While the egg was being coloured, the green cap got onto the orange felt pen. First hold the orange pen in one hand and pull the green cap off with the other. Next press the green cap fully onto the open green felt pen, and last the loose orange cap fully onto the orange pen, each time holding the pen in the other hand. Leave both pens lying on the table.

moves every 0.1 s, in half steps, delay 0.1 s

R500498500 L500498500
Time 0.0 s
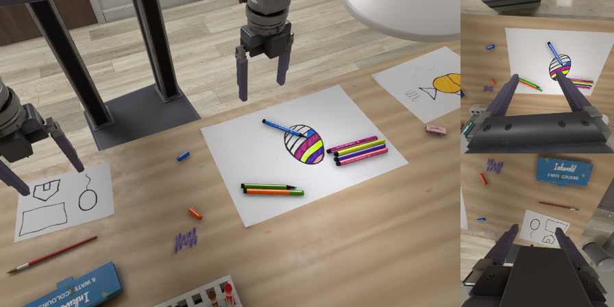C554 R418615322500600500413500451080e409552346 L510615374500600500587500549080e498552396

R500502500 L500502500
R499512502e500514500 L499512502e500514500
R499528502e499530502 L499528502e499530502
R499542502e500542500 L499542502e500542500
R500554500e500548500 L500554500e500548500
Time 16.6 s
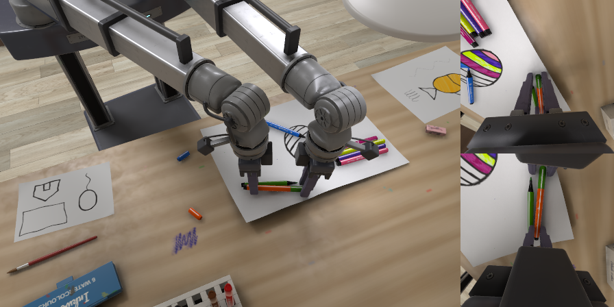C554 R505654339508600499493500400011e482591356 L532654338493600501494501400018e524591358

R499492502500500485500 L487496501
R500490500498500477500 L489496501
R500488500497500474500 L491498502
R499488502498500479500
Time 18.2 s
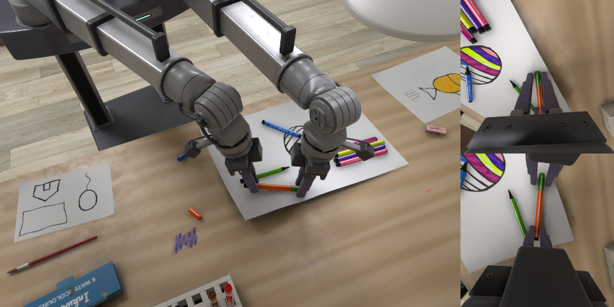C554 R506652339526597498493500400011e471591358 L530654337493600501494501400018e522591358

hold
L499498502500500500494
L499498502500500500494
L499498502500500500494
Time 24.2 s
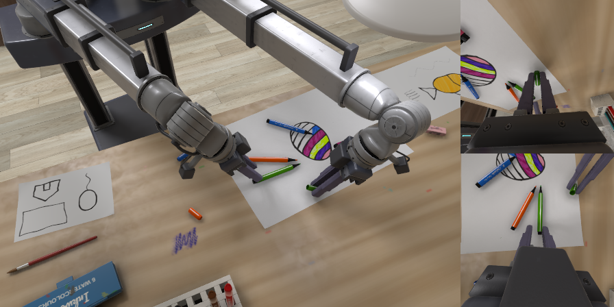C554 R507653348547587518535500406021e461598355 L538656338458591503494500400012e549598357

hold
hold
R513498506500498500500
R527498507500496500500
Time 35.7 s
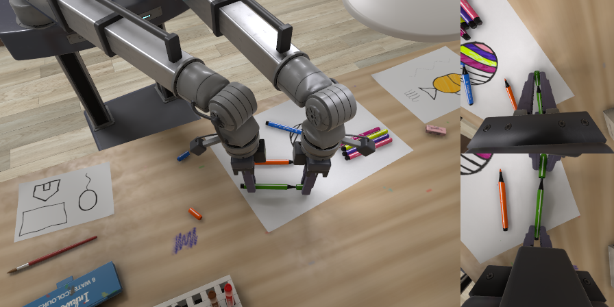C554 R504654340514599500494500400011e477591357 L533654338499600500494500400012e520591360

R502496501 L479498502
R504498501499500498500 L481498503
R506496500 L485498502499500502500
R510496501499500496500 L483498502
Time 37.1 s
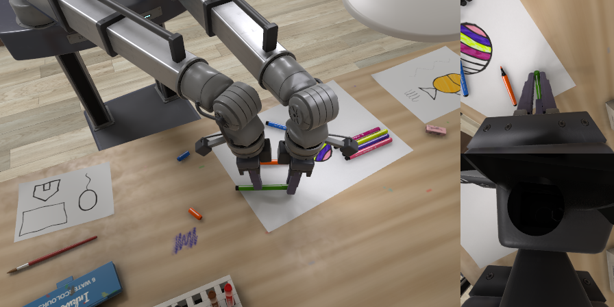C554 R508653340517599499494500400000e478591357 L525654339497600500494500400012e515591361

hold
hold
hold
R498498499
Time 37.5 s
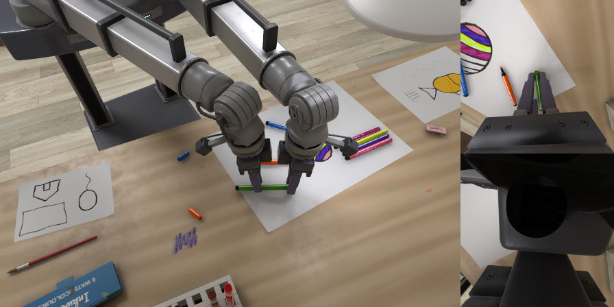C554 R508653340516599499494500400016e479591357 L525654339497600500494500400012e515591361

hold
R498496499501500498500
R499496502499500496500 L504496501501500504500
R499492502499500489500 L512496501501500511500
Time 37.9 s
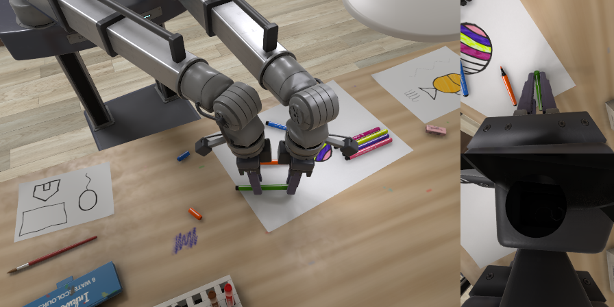C554 R508653340517599499494500400021e478591357 L525654339497600500494500400012e515591361

R501488502497498481500 L523494500501500521500
R502482501499498473500 L532490498501500527500
R501480502499498473500 L536484497501500534500
R499480502499500475500 L538480498503500534500
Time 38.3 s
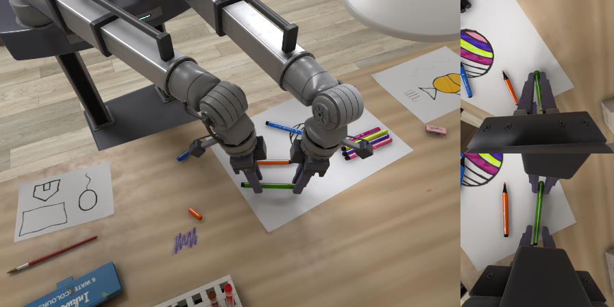C554 R508652340526597498495500400021e472591358 L528654339487599500494500400012e525591360

R499484502498500483500 L537478500503500534500
R499488502499500489500 L531478500503500528500
L521482499501500519500
L510486501501500511500
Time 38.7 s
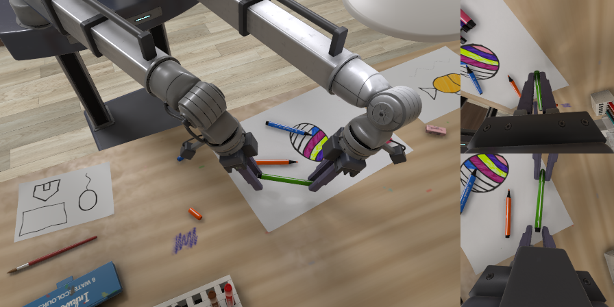C554 R508649340540592498495500400021e465591359 L537650338463593502494500400012e545591357

hold
hold
hold
R498500499 L498500499
R500510500e500514500 L500510500e502514501
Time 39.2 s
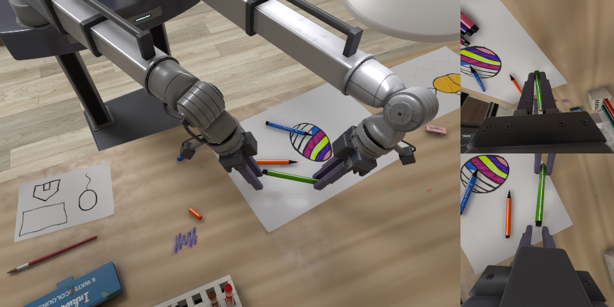C554 R508649340541591498495500400021e465591359 L538649338459591503494500400012e549591357

R500522500e500526500 L500522500e501526502
R499526502e500530500 L499526502e501530502
R498518501e498520499 L498516501e501520502
L498504501
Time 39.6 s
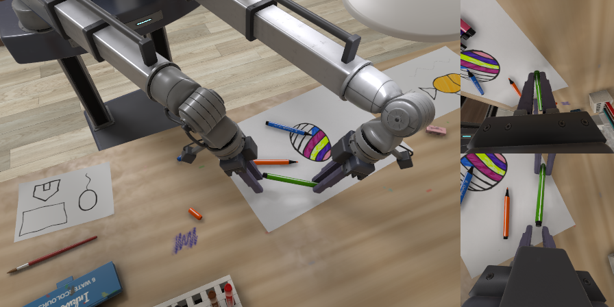C554 R508653340541591498495500400021e465595359 L538652338459591503494500400012e549595357

hold
hold
hold
L493500502499500496500
L485506502499500489500
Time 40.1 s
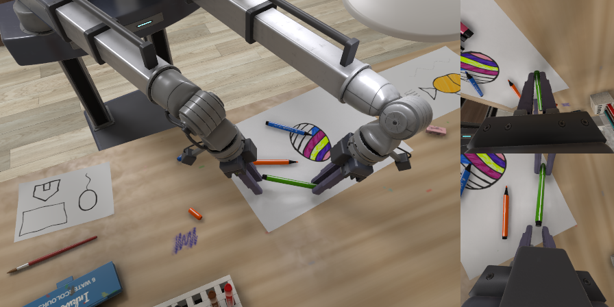C554 R508653340540591498495500400021e465596359 L538653338459591503494500400012e549596357

L470514502498500479500
R498498501498500501500 L460518502498500470500
R496502501494500507500 L460516503498498470500
R494508500491500512500 L466510503497498474500
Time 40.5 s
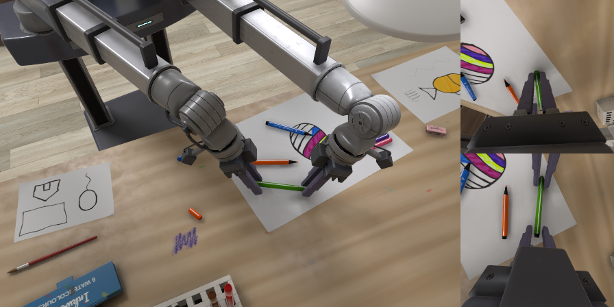C554 R508654340540592497495499400021e465596359 L532657338473596502494500400012e537596358

R492512500484502521500 L479506502498500483500
R489512501478504527500 L489502501
R487508501477504531500 L496498501499500498500
R487504501479504530500
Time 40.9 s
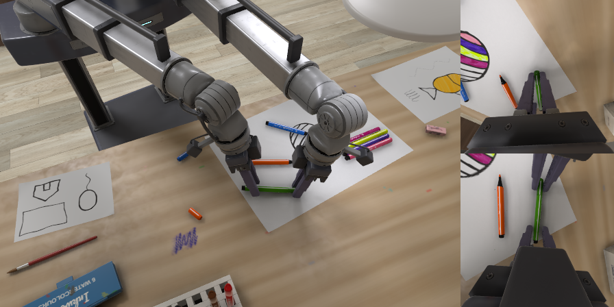C554 R506656340528595488495489401021e470596365 L529658339483599501494500400012e526596360

R490498499483504522500
R493496502488504513500
R496496501494502507500
R498498501
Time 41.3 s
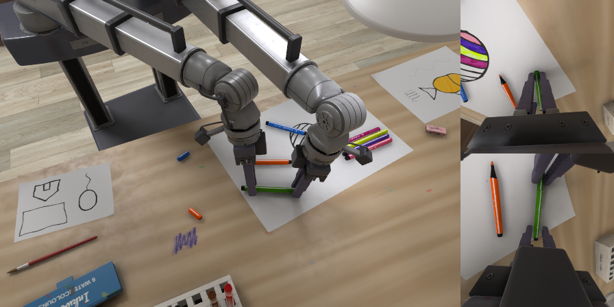C554 R505656340512596475495476403021e477596371 L528658339483599500494499400012e525596360

hold
hold
R500498500500500500479
hold
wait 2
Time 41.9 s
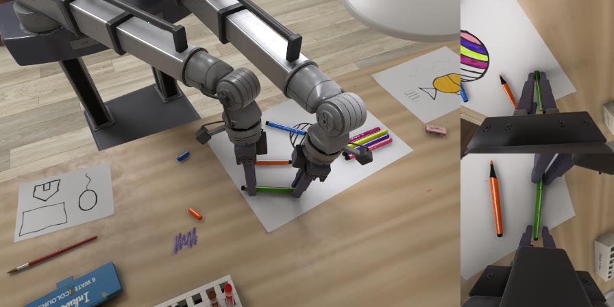C554 R505657340511596475495476403021e478596371 L528658339483599500495499400012e525596360

hold
hold
hold
hold
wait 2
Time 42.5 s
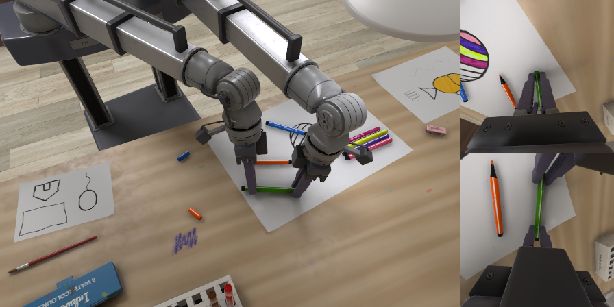C554 R505657340511596475495476403011e478596371 L528658339483599500495499400012e526596360

R498498501 L500498500
R496498501
L502498501
R496498501
R496498501 L504498501
hold
hold
R494498500500502500510
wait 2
L504498501501500498500
hold
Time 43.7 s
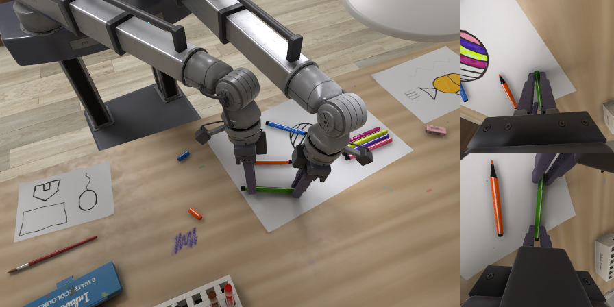C554 R504657340511596475495476403011e478596371 L528658339483599500494499400012e526596360

hold
hold
hold
R499498502501500498500
R499498502501498496500
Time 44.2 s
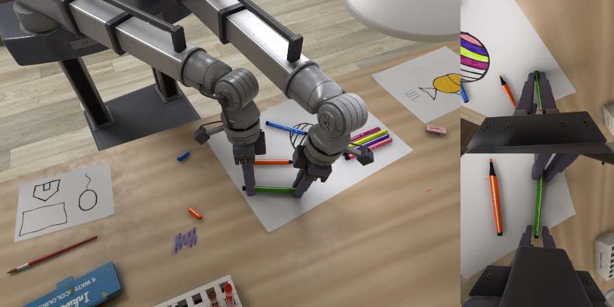C554 R504657340511596475494476403021e477596371 L529658339484599500494500400012e526596360

R500498500507498489500 L498498501501500498500
R500496500514496479500 L499500502500500494500
R499492502521494468500 L500500500498500491500
R498482501525494461500 L498500499498500491500
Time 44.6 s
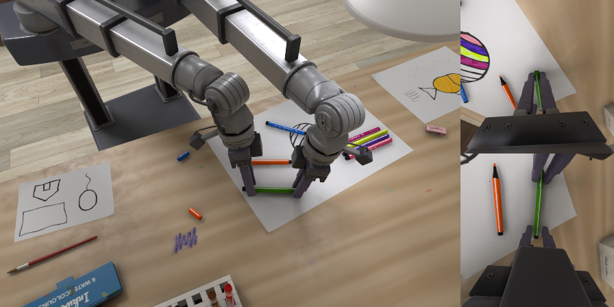C554 R504656340521596482494483402021e474596369 L529658339486599500494500400012e525596360

R499478502525496463500 L498498499500500494500
R500480500518498474500
R502486501511500484500
R500492500 L501498502
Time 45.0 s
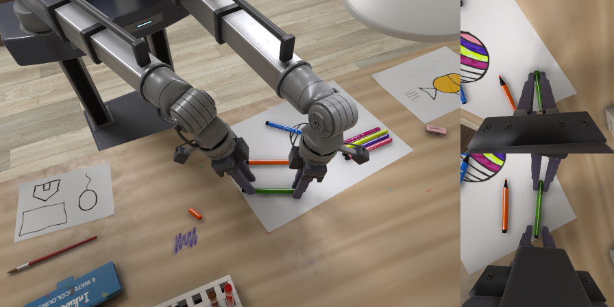C554 R504653340541591497495499400021e461596361 L529659339489599500494499400012e523596360

hold
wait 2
L498498501500500500510
hold
hold
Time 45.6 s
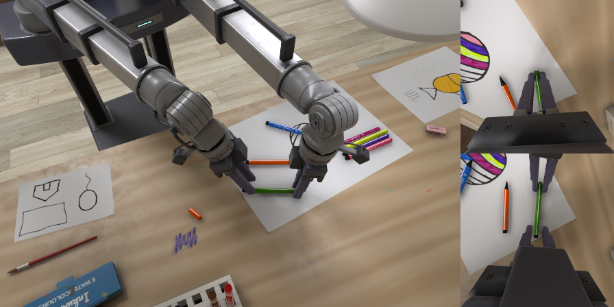C554 R504653340543590497494500400021e460596360 L529659339489599500494499400012e523596360

L500498500
hold
hold
R498496501
R487496503 L499496502501500504500
